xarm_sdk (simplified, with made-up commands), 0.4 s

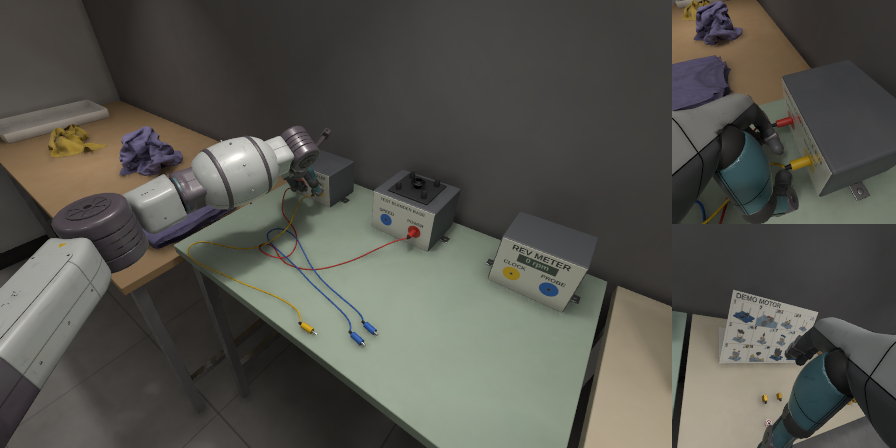R 715 -367 1269, 0 0 -100, 82 -57 0, 119, tips 21 -14 152, 30 130 154, 6 130 155. L 992 563 924, 40 -16 -90, -2 -99 16, 12, tips 24 -35 133, 26 -81 135, 9 -54 88. Base. Camera 340 -84 1485, 61 51 -60, 63 -77 -1
right.set_servo_cartesian([714.7, -366.5, 1268.7, -179.9, 0.0, 55.6])
right.set_gripper_position(850)
right.move_thumb(21.3, -13.6, 151.9)
right.move_index(29.9, 129.6, 153.6)
right.move_middle(5.7, 130.3, 154.5)
left.set_servo_cartesian([991.8, 563.3, 923.5, 169.7, -23.5, 2.7])
left.set_gripper_position(86)
left.move_thumb(23.8, -34.9, 133.3)
left.move_index(25.8, -81.2, 135.2)
left.move_middle(9.0, -53.5, 88.1)
base.move(0.0, 0.0, 0.0)

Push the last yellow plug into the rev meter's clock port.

right.set_servo_cartesian([713.9, -366.1, 1269.4, -180.0, 0.0, 55.6])
right.move_thumb(21.2, -13.5, 151.9)
left.set_servo_cartesian([917.1, 531.0, 942.8, 169.6, -23.4, -12.2])
left.move_thumb(24.0, -35.4, 133.3)
left.move_index(25.7, -81.0, 135.6)
left.move_middle(8.3, -54.1, 92.5)
